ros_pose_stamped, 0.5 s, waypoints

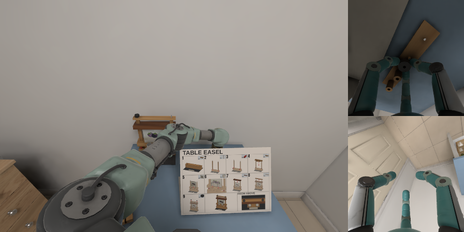R 475 -409 397, 43 -23 -87, 31 95 -10, 51, tips 0 -33 146, 29 16 147, -29 17 146. L 613 297 22, 0 0 -100, -33 94 0, 23, tips 0 18 146, 21 -12 146, -15 -9 146. Base. Head 48 31. Camera 87 66 694, 57 64 -51, 74 -67 0
right_pose: {position: {x: 0.4745, y: -0.4091, z: 0.3967}, orientation: {x: 0.139, y: 0.958, z: -0.087, w: 0.235}}
right_gripper: {position: 0.0506}
right_thumb: {thumb_x: 0.0000, thumb_y: -0.0330, thumb_z: 0.1464}
right_index: {index_x: 0.0287, index_y: 0.0164, index_z: 0.1466}
right_middle: {middle_x: -0.0293, middle_y: 0.0168, middle_z: 0.1461}
left_pose: {position: {x: 0.6133, y: 0.2966, z: 0.0217}, orientation: {x: 0.169, y: -0.986, z: -0.001, w: 0.001}}
left_gripper: {position: 0.0231}
left_thumb: {thumb_x: 0.0000, thumb_y: 0.0177, thumb_z: 0.1463}
left_index: {index_x: 0.0206, index_y: -0.0122, index_z: 0.1463}
left_middle: {middle_x: -0.0146, middle_y: -0.0087, middle_z: 0.1462}
base: {forward: 0.0000, left: 0.0000, turn_left: 0.000}
head: {pan: 0.837, tilt: 0.537}

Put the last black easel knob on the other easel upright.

right_pose: {position: {x: 0.4743, y: -0.4092, z: 0.3968}, orientation: {x: 0.139, y: 0.958, z: -0.087, w: 0.235}}
right_gripper: {position: 0.0504}
right_thumb: {thumb_x: 0.0000, thumb_y: -0.0331, thumb_z: 0.1463}
right_index: {index_x: 0.0287, index_y: 0.0163, index_z: 0.1460}
right_middle: {middle_x: -0.0294, middle_y: 0.0174, middle_z: 0.1464}
left_pose: {position: {x: 0.6134, y: 0.2969, z: 0.0514}, orientation: {x: 0.169, y: -0.986, z: -0.001, w: 0.001}}
left_gripper: {position: 0.0076}
left_thumb: {thumb_x: 0.0000, thumb_y: 0.0126, thumb_z: 0.1443}
left_index: {index_x: 0.0144, index_y: -0.0088, index_z: 0.1441}
left_middle: {middle_x: -0.0084, middle_y: -0.0046, middle_z: 0.1431}
head: {pan: 0.834, tilt: 0.537}
